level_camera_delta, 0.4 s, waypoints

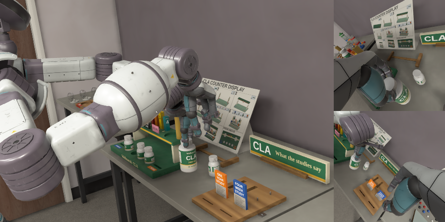R 64 412 1144, 0 100 0, 62 0 79, 15, tips 22 34 153, 23 83 155, 9 54 93. L 16 573 1471, 1 100 0, -14 0 -99, 35, tips 22 -30 153, 34 -85 154, 9 -86 154. Base. Camera 744, -3 29 96, 99 10 0

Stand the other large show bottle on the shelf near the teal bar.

R499500500t500500500i500500500m500500500 L498394503500503500486t502474492i498514497m499513496 B500500500
